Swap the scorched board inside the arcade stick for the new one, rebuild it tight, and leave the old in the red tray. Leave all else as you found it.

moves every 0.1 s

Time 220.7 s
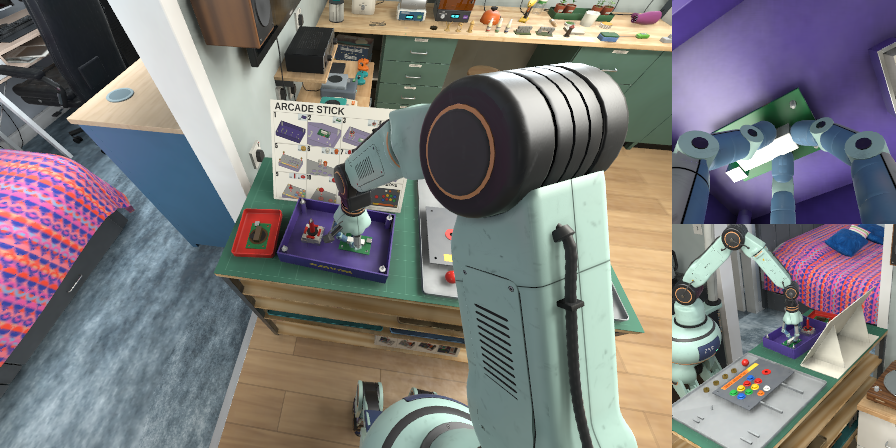C556 R509660344501600501468499595015t500484646i513507645m486507646e532533291

R500500500t499511495i494496497m510491494
Rt499511494i493495496m511490493
Rt499511494
Rt499511494
Rt499511495i494495497
hold
Rt499509495i495496497m509491494
Rt500504498i498498499m504496498
Rt500499500i501500500m499500500
Rt500497500i502501500m498501500
Rt500497500i503502500m497502500
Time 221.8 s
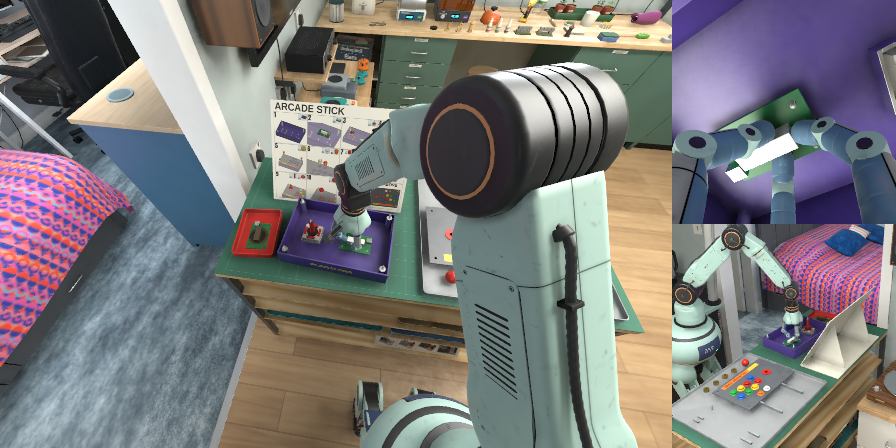C556 R509659344501600501468499595018t500482646i514507645m485508646e532533291

hold
Rm498501500
Rm498501500
hold
R500495500
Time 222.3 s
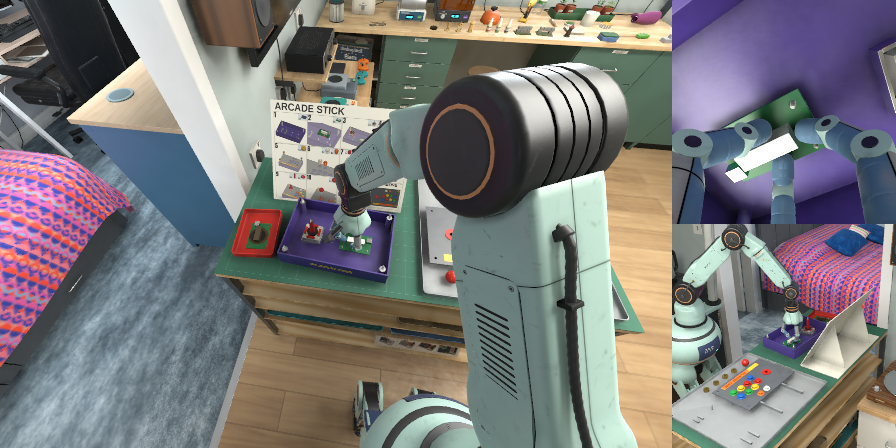C556 R509660344501600501468499595023t500480646i517509645m482509646e532533291

R500489500
R500484500t500499500i502501500
R499481500t500498501i502502501m499501501
R499480500t500498501i502502501
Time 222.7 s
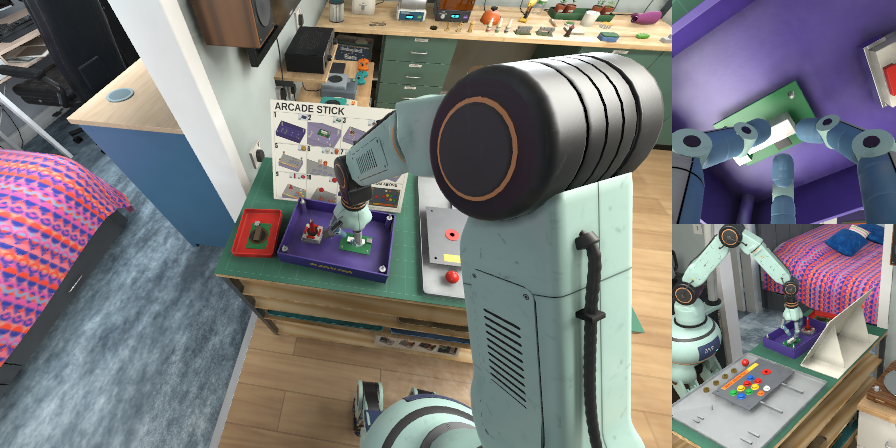C556 R509653344501600501468499595025t500480646i518510646m481510646e533529287

R500480500t500498501m499501501
R500480500499500500500
R500481501i501501500
R500488501m500501500
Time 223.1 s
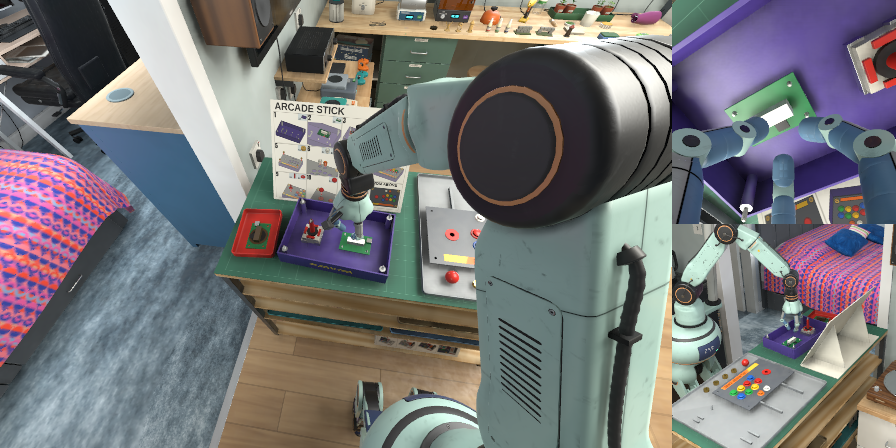C556 R509645344500600500468500595028t500478647i519511646m480511647e534526284

R500496500
hold
R500500500
Rt500499500
Rt500493502i505503502m495503502
Rt500476505i520511505m480511505
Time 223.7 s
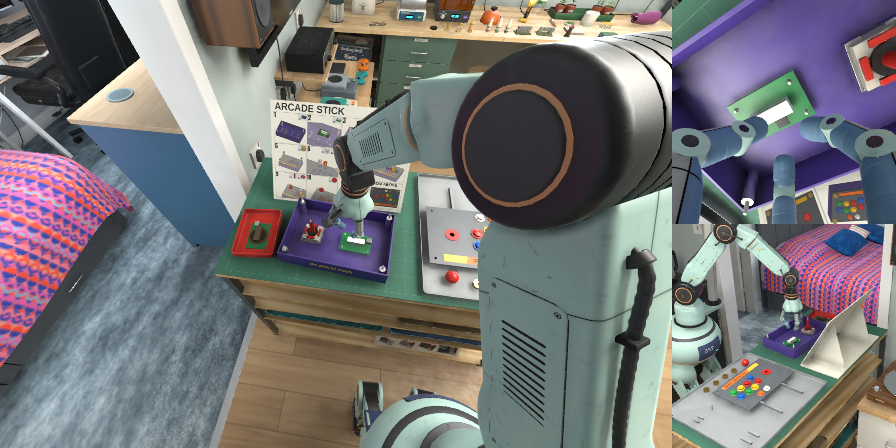C556 R509644344501600500468500595032t500476647i520512647m480512647e534525283

Rt500460504i538522504m462522504
Rt500453498i544525498m456525498
Rt500466496i533519495m467519495
Rt500480495
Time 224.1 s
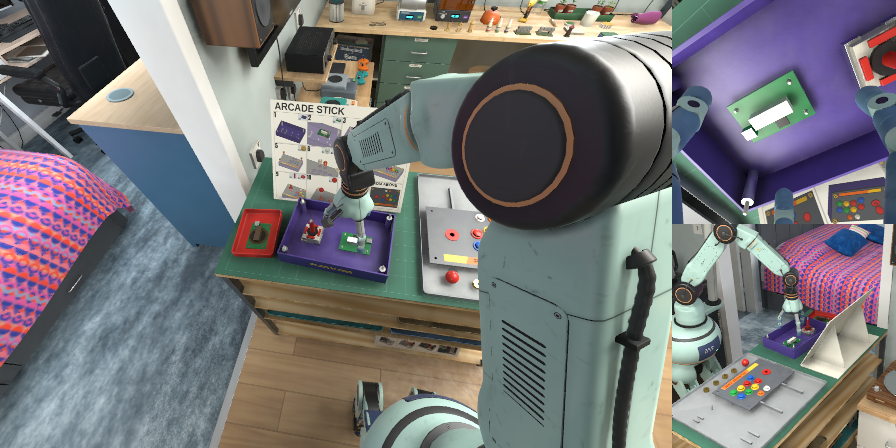C556 R509644344501600500468500595132t500426649i564537649m436537649e534525283

Rm493504497
hold
hold
R501493500500497500500t500503501i497498500m502498500
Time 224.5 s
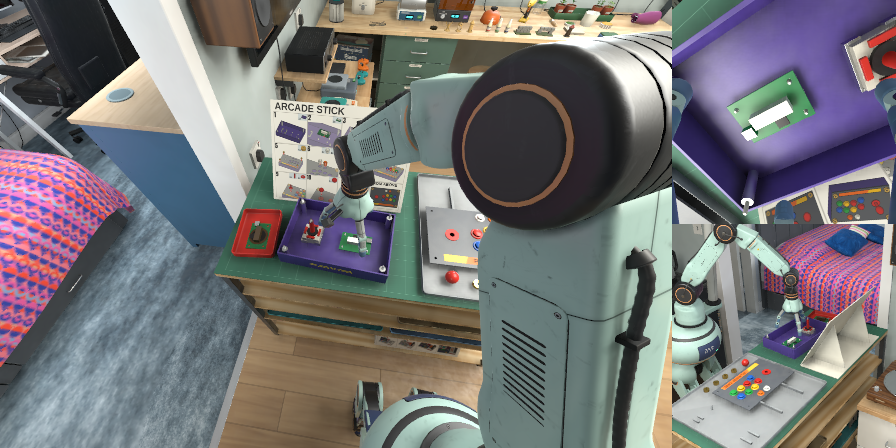C556 R509644344501600500468500595142t500418646i571541647m429541647e534525283

R504486500500493500500t500514500i490494500m510494500
R516485501500490500500t500512500i490494500m510494500
R530489502500488500500t500509499i491495499m509495499
R544496503500487500500t500506499i491495499m509495499
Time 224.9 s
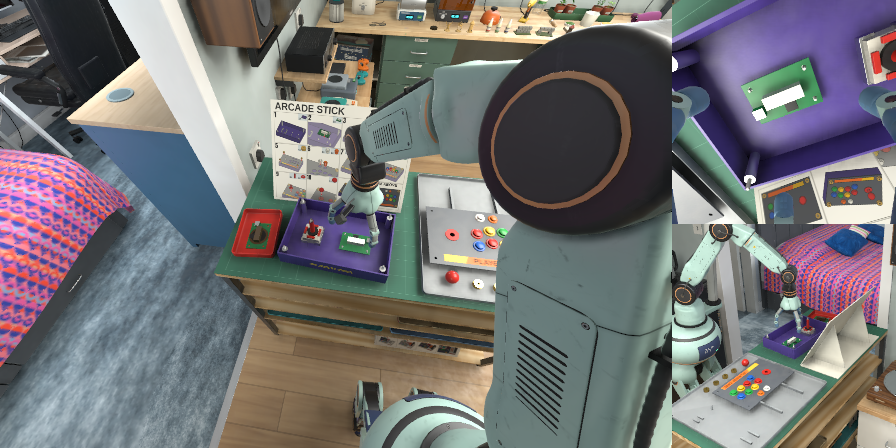C556 R516638345500600500455500589122t500431647i559534647m440534647e538522280

R553504503500486500500t500505500i490495500m510495500
R556507503500486500500t500505500i490494500m511494500
R557507503500486499500t500506500i489494500m511494500
R558507504500487499500t500508500i490494500m510494500
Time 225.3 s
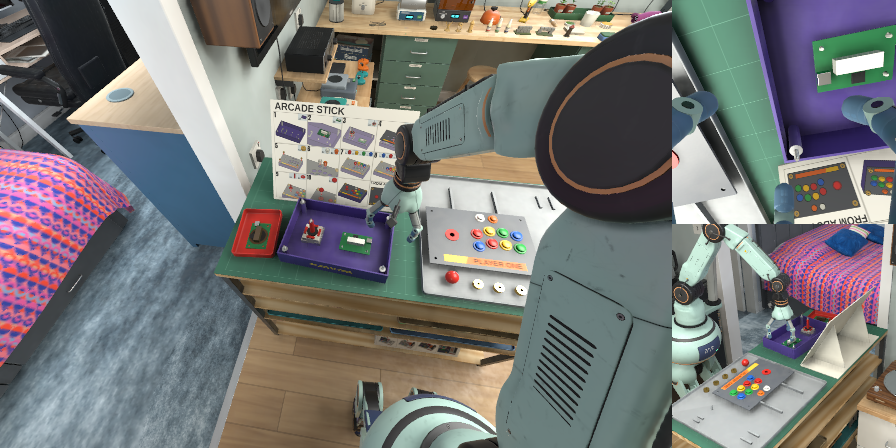C556 R539640346500600500438500578099t500438647i547528647m453528647e548522280

R557508503500487499500t500508500i490494499m510494499
R557509503500486499500t500509500i490494494m510494494
R557509503500486499500t500509500i490494491m510494491
R557510504500487499500t500509500i489493488m512493488
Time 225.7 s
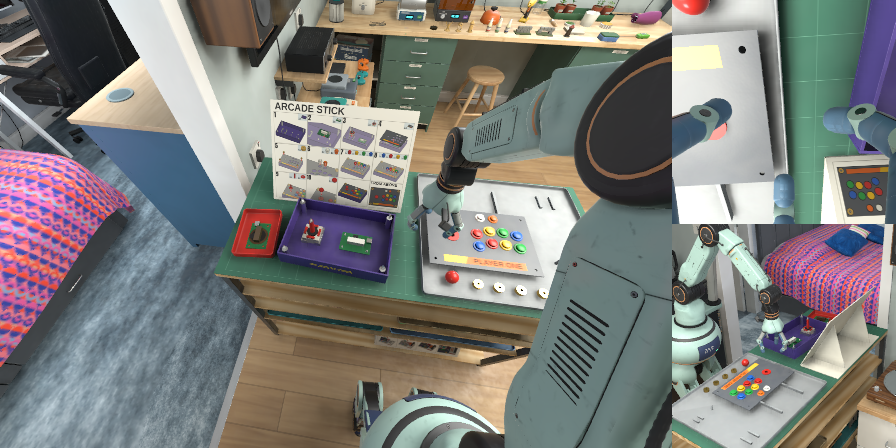C556 R564644347500600500423500564071t500449647i534520641m466520641e557524283

R557512504500486499500t500512494i490494491m510494491
R556512503500486499500t500512491i491495495m509495495
R555512503500486499500t500512488i497499498m502499498
R548511503500487499500t500512491i497498499m503498499
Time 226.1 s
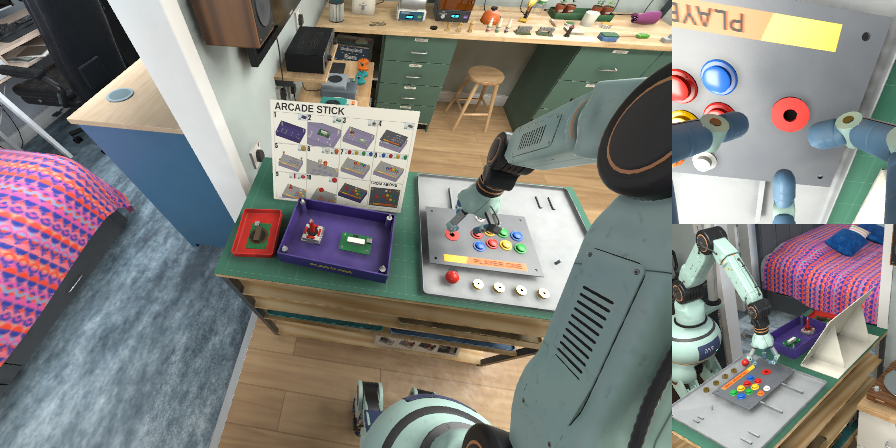C556 R588649349500600499411500547044t500464638i524514633m476514633e568529287

R540510502500487499500t500509495i498499500m502499500
R527508502501489499500t500507498
R516508501501492499500t500496503i498499499m502499499
R507505501500496499500t500497502i494496497m506496497
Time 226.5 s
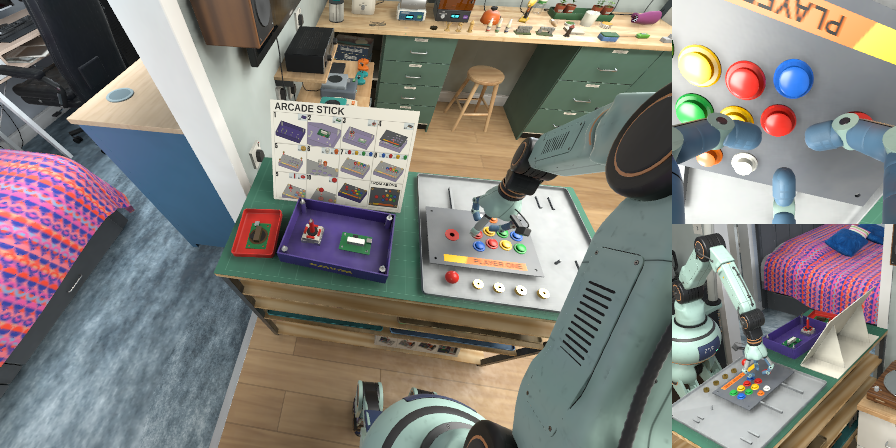C556 R601653350500600500405500532036t500473633i522513632m478513632e575534290

R502502500t500499499i500500501m500499500
R500500500500500500500t500505497i501501501m499501501
Rt500505498
hold
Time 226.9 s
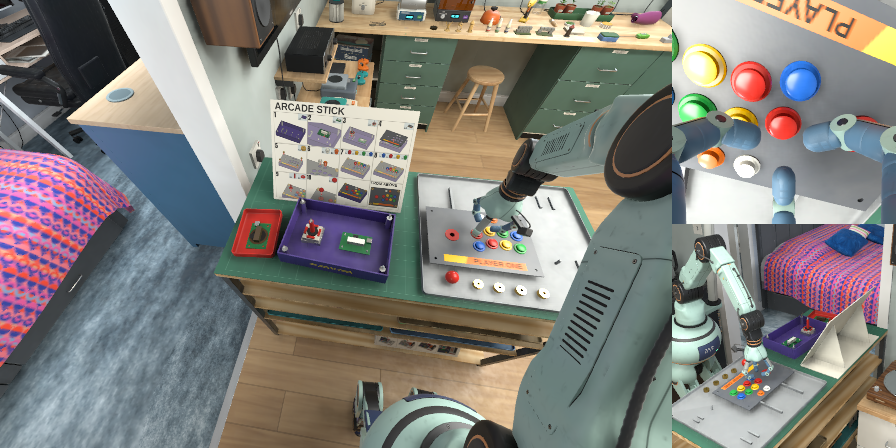C556 R602653350500600500405500531034t500474632i521512632m479512632e575534290

hold
R500502500
R500505499
R500506499
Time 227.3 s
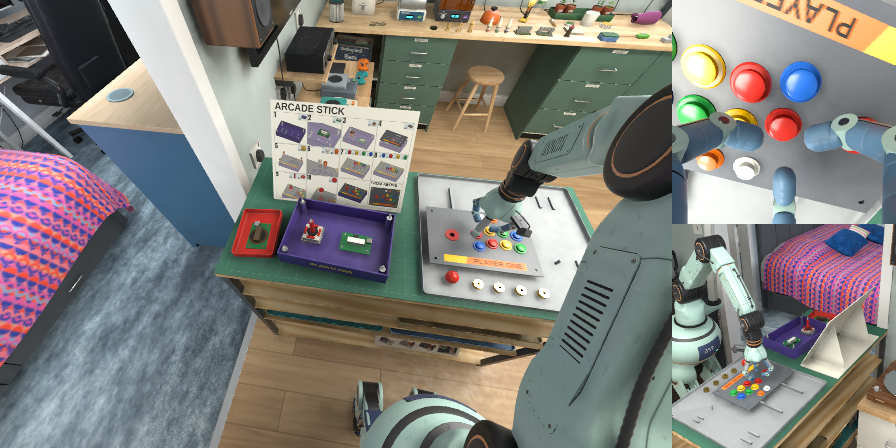C556 R602654350500600500405500531034t500475632i521513633m479513632e575534291

R500506500
R500506500
R500506500
R500506500
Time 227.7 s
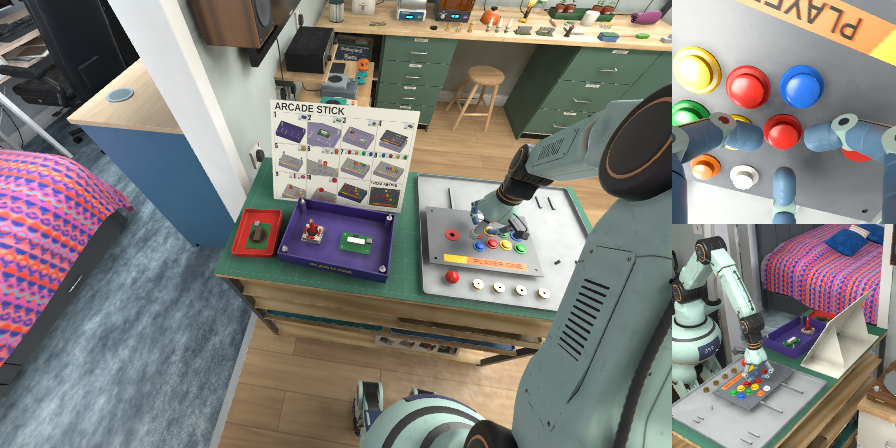C556 R602657350500600500405500531034t500475632i521513633m479513632e576536292

R500506500
R500505500
R500505500
R500506500
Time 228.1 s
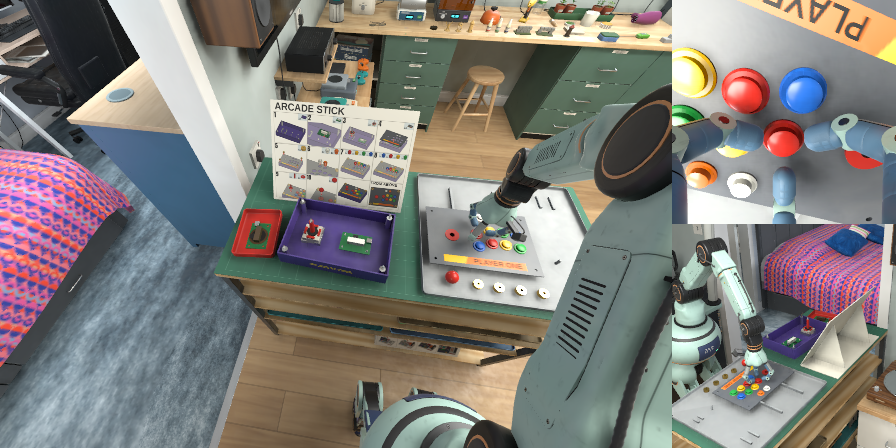C556 R602659350500600500405500531034t500475632i521513633m479513632e576537293

R500506500
R500505500
R500504500
R500503500
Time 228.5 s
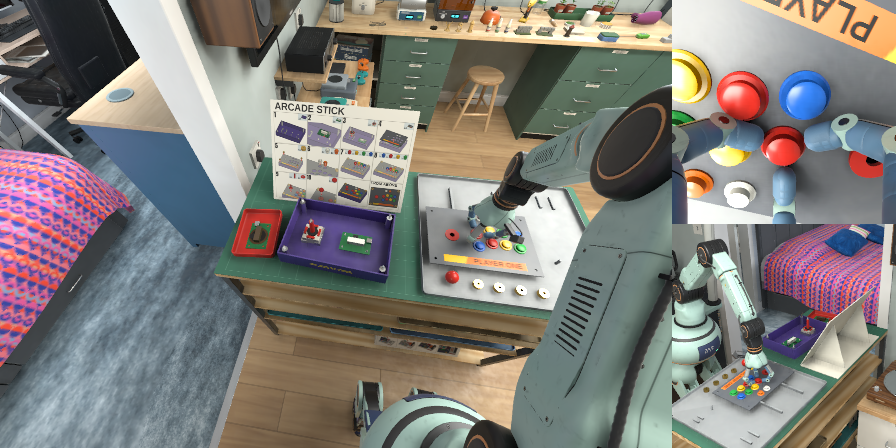C556 R602661350500600500405500531034t500475632i521513633m479513632e577538293

R500503500
R500504500
R500500500
hold
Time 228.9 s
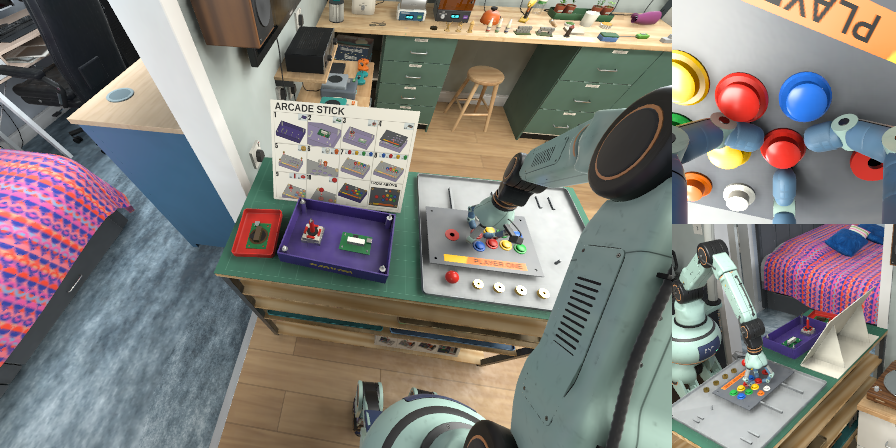C556 R602662350500600500405500531034t500475632i521513632m479513632e577538294

hold
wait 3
R500500499500501500500t500502500i498499500m501499500
Rt500505500i496498500m504497500
hold
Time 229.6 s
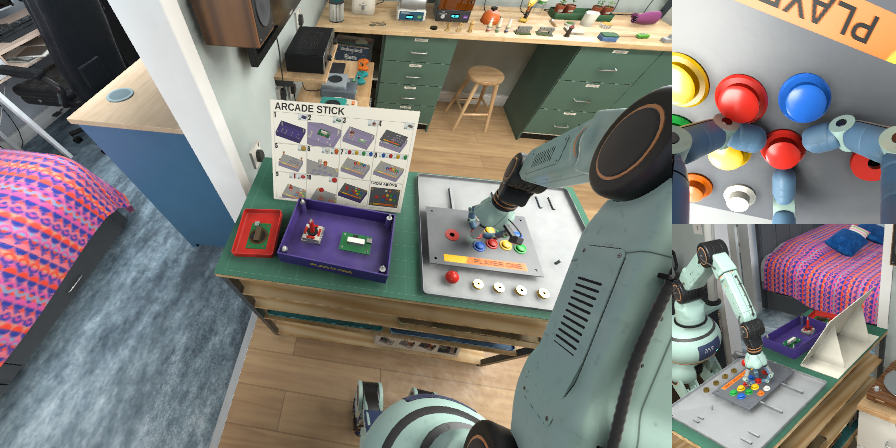C556 R602662350500600500405500531029t500478632i519511632m480512632e577538294

R499500500t500504500i496497500m504498500
Rt500499500i496497500m499500500
Rt500502498i496497498m505497497
Rt500510493i486492490m515492490
Rt500517488i479488482m523487482
Rt500516490i481490485m521489485
Rt500514491i482490486m519489486
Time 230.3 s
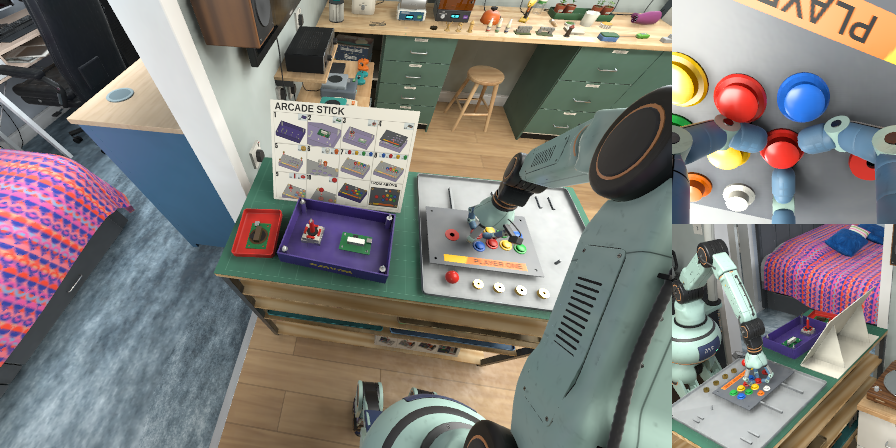C556 R601662349500600500405500531027t500478633i517510633m480511633e577538294

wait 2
R500499500
R500498500
R500495500t500515491i481489485m521489485
R500493500t500517489i479488482m523487482
R500491500t500519487i477487479m525486480
R500490500t500520486i476487478m525486479
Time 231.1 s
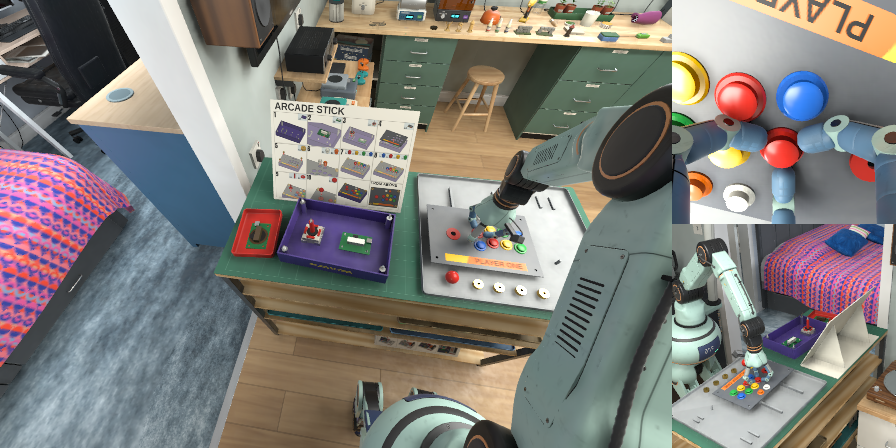C556 R601660349500600500405500532027t500478634i518509633m481511633e576537293

R500489500t500520485
R500487500
R500488500
R500490500
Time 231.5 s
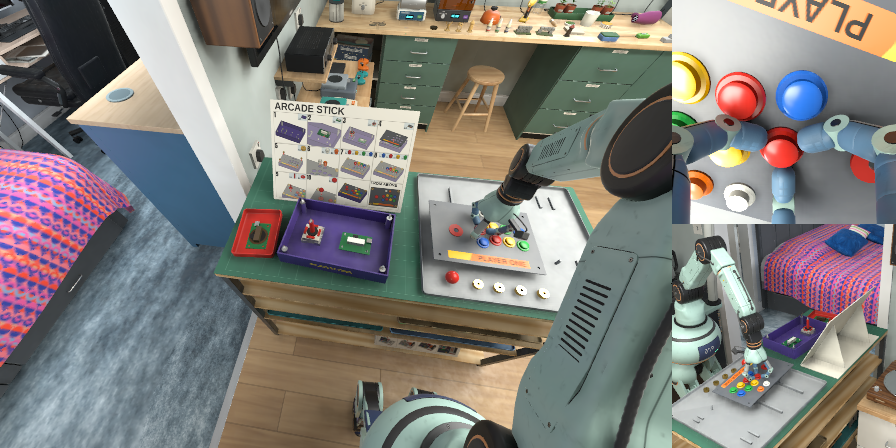C556 R601656349500600500405500532027t500478634i518509633m481511632e575535291

R500494500
hold
R500498500
hold
R500497500500500499500
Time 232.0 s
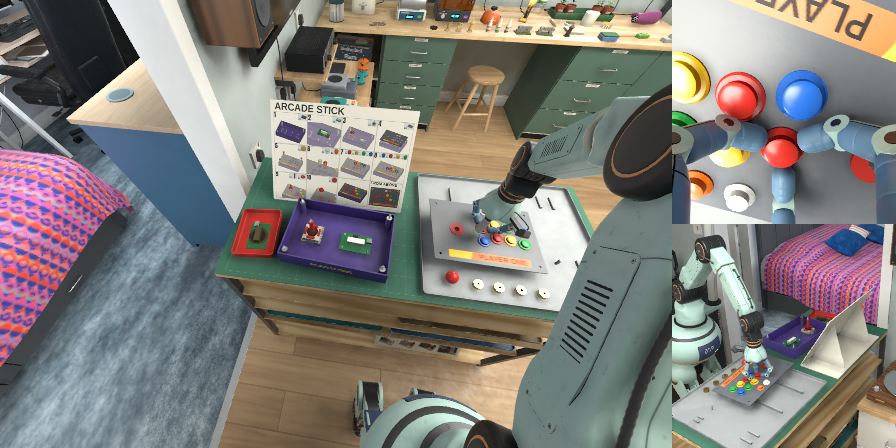C556 R601654349500600500405500532027t500478634i518509633m481511632e575534290

R500493500499501498500
R499488500498501496500
R499484500497501496500
R498483499497501496500
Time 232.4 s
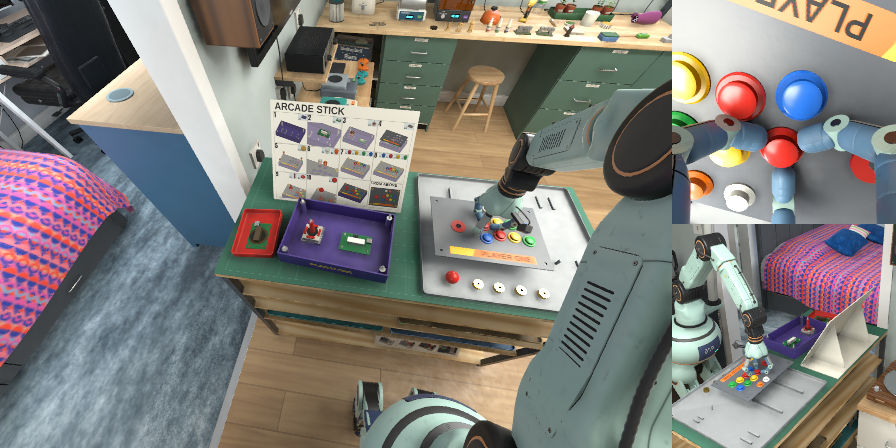C556 R601650350505600497406506533027t500478634i518509633m481511632e573533289

R495484499t500521484i475488478m524486481
R490485499
R480489498
R469493497499501500500
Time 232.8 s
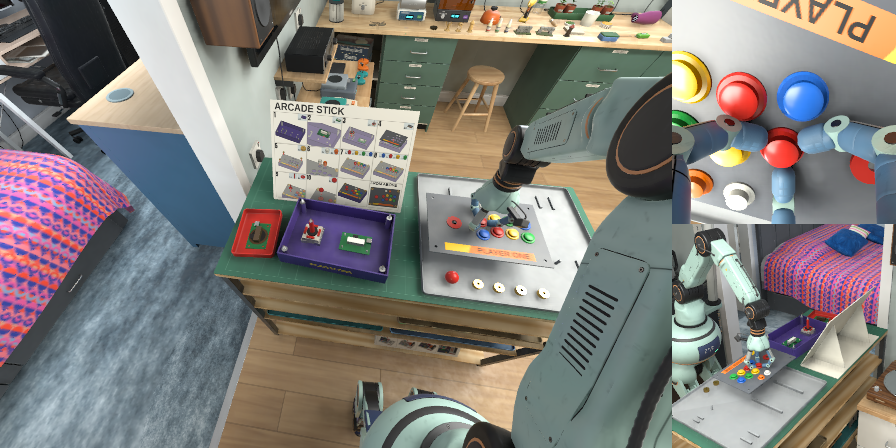C556 R595645349506600496406507533027t500478634i517510633m480511633e570529287

R459493497
R453493496500501500500
R450493495500501500500
R450494495
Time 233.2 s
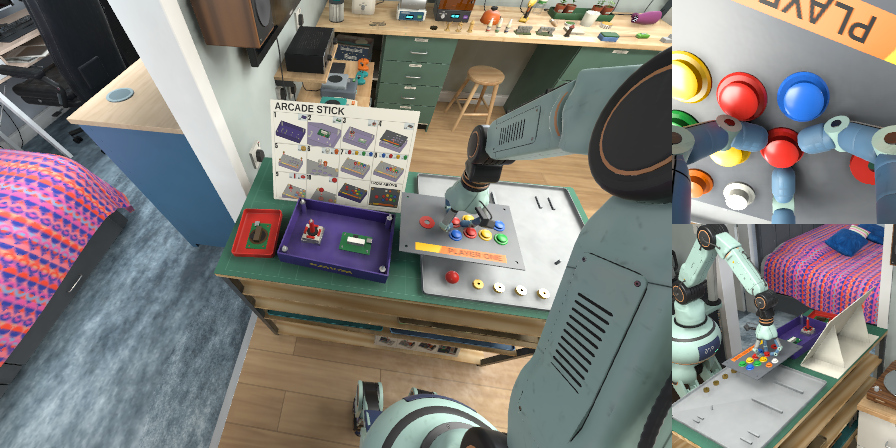C556 R575643347507600496407508535027t500478634i517510633m480511633e561525284

R451494496499501500500
R451493496
R450493496500501501500
R450494495500501501500
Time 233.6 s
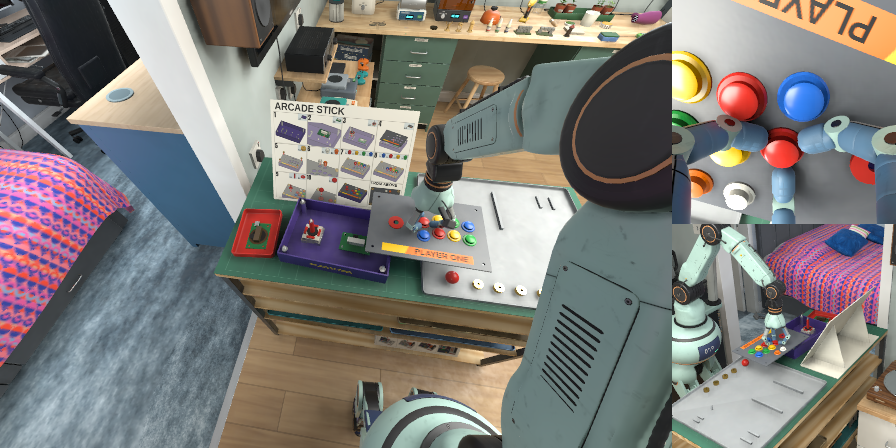C556 R553641345507600496407508536027t500478634i517510633m480511633e552523282

R451494495
R451493497500501500500
R450494498
R450496500499501501500
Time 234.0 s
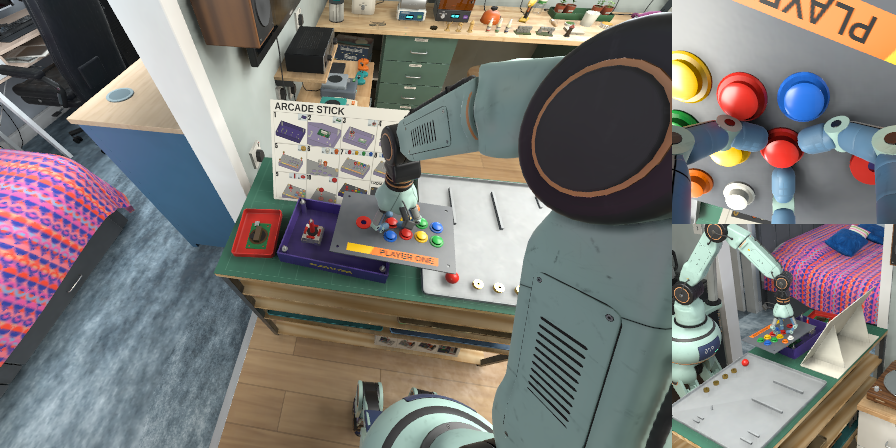C556 R532639344507600496408508538027t500478634i517510633m480511633e544522281

R451498504499502501500t500520483m525485480
R451499506
R453500508
R457500508500501501500
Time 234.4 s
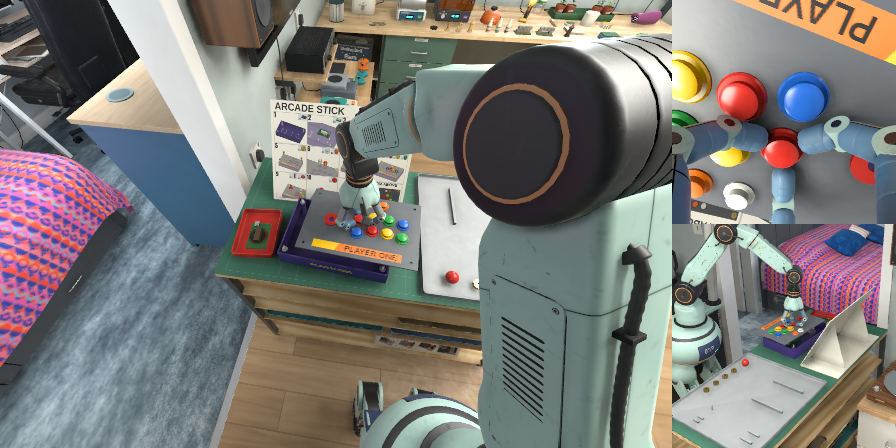C556 R511639347507600496408508539027t500478634i517510633m480511633e535526284

R465500508
R472499507
R480499505500501500500
R487499503
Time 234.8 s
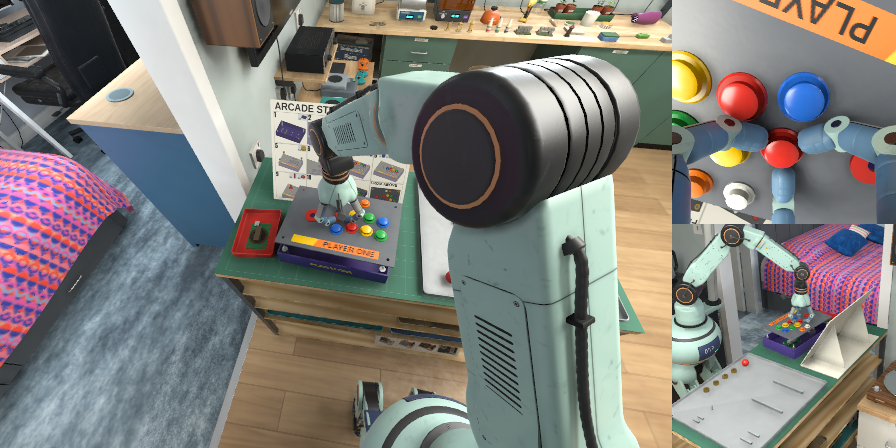C556 R500640349506600496409508541027t500478634i517510633m480511633e529530287

R494499501
R498498500
hold
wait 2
R500500499501499501500
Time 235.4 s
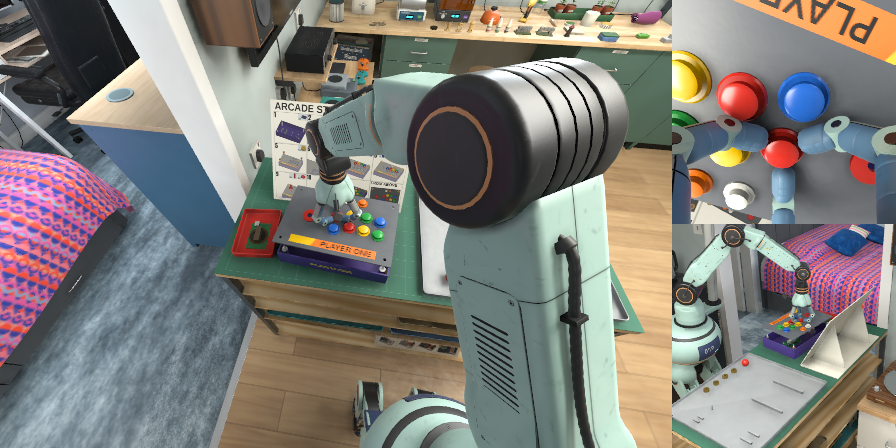C556 R499640349506600496409507541027t500478634i517510633m480511633e528531287

R501502499503498501500
R501503499502498500500
R500504499
R500504500
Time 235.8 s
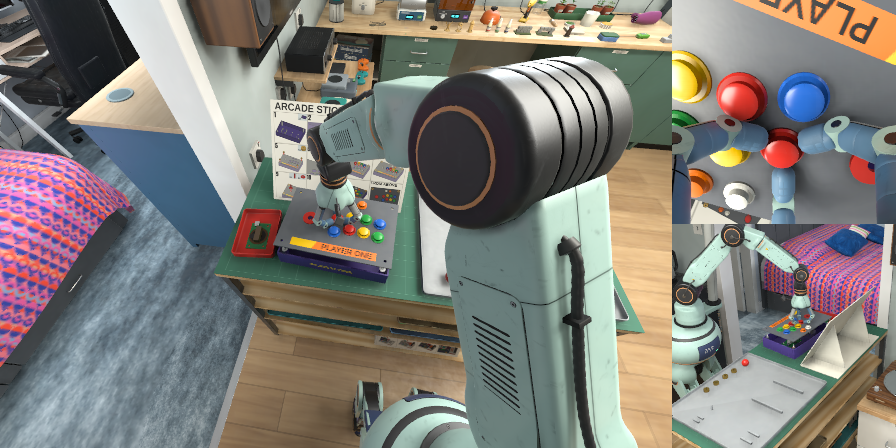C556 R499643349505600499408505539027t500478634i517510633m480511633e528530287

R500504500
R500504500
R500503500
R500503500
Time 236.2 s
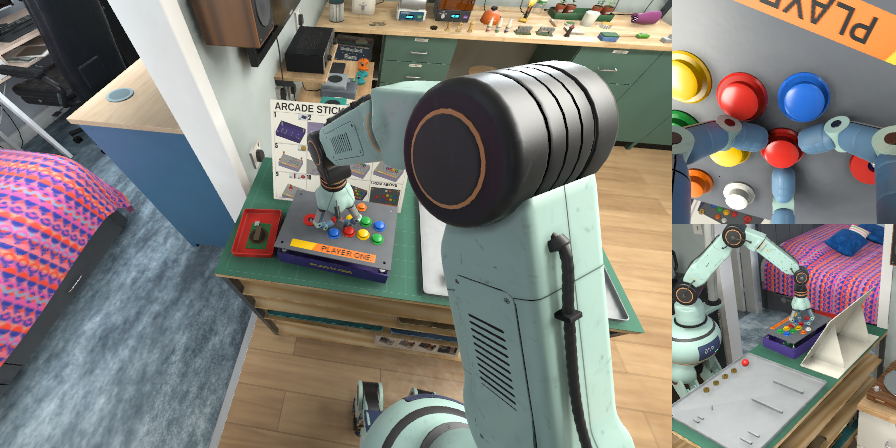C556 R499645349505600499408505539027t500478634i517510633m480511633e528531288

R501504499
R501504499t500520482m525485481
R500503500
R500503500
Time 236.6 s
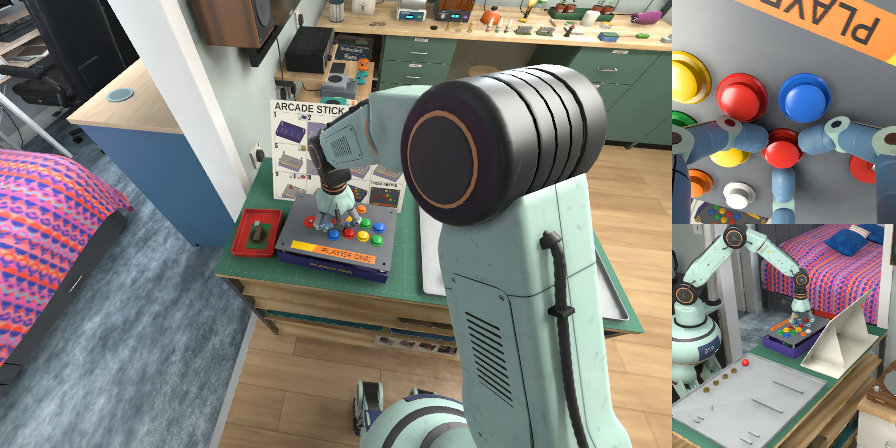C556 R499647349505600499408505539027t500479633i517511633m480511634e527532289

R500503500
R500502500
R500502500500500501500
R500502500
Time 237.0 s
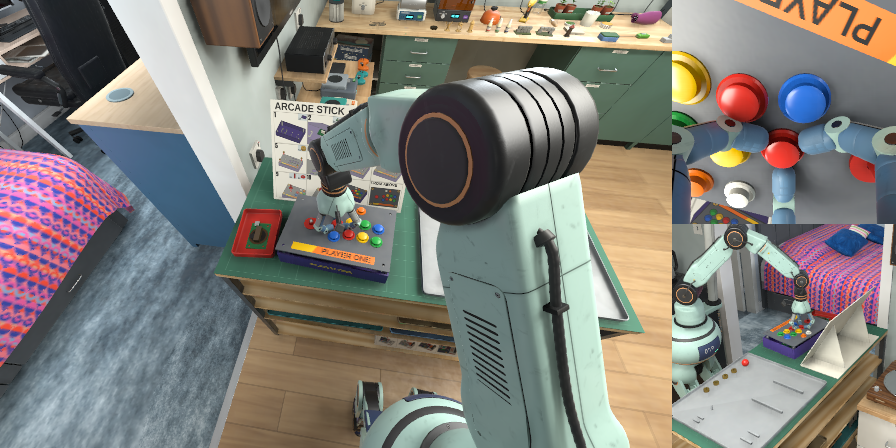C556 R499649349504600499408504539027t500479634i517511633m480511634e527533290

R501503499501500502500
R500503499
R500503500501501502500
R500503500
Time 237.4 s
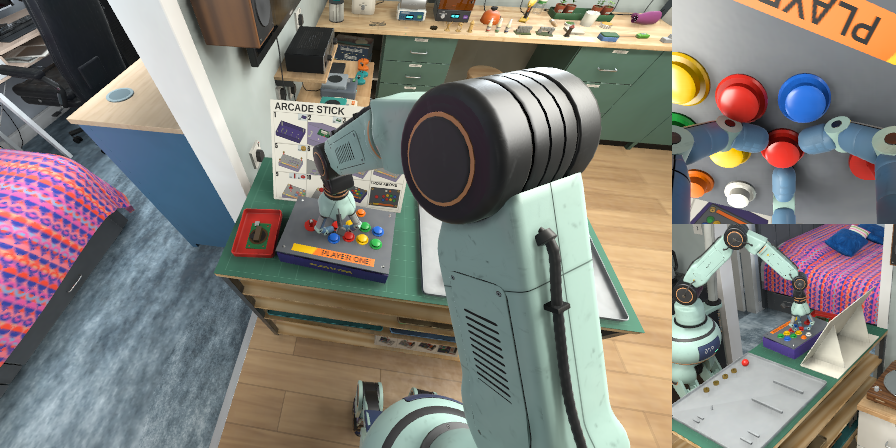C556 R499652349501600500408501539027t500479633i517511633m480511634e528533290

R500503500500500501500
R500503500
R500503500
R500503499
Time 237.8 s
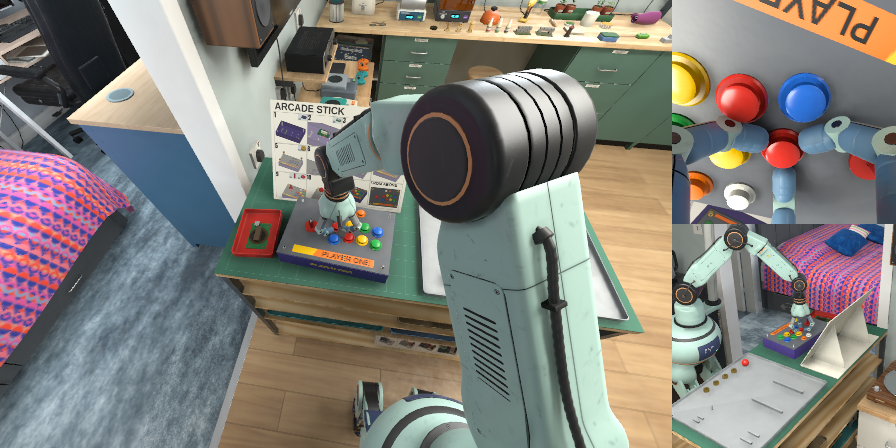C556 R499653350501600501408500539027t500479633i517511633m480512634e528534291

R500498500
hold
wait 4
Rt500519485i477487479m524485481
R500500499500500500500t500510493i487493491m513492492
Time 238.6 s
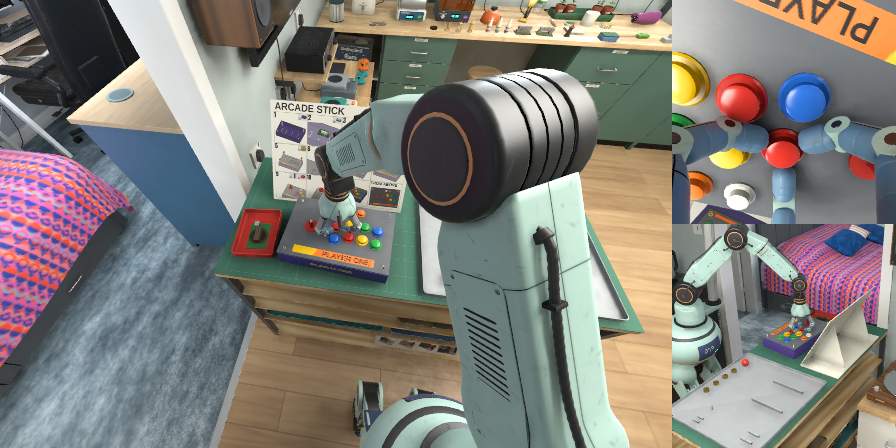C556 R499653349501600501408500539027t500479633i517511633m480511634e528534290

Rt500499500i500500501m501500500
Rt500497500i502501500m498501500
Rt500495500i504503500m496502500
Rt500495500i505503500m495503500
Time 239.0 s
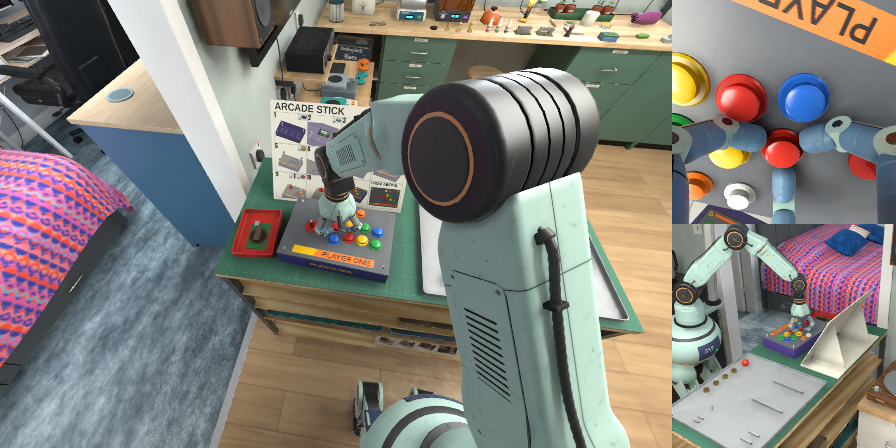C556 R499653349501600501408500539031t500476633i519511633m479512634e528533290

Rm498501500
Rt500498500
Rt500498500
R500497500
R500491500
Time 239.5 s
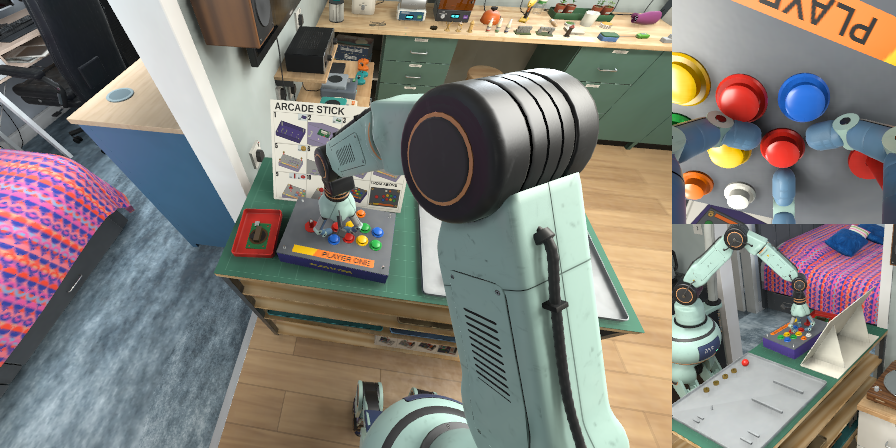C556 R499652349501600500408501539038t500473633i522514634m477513634e528533290

R500486500500507501500
R500483500500519501500t500502500i500499499m501500499
R500481500500534500500m501499499
R500478500499548500500t500502500
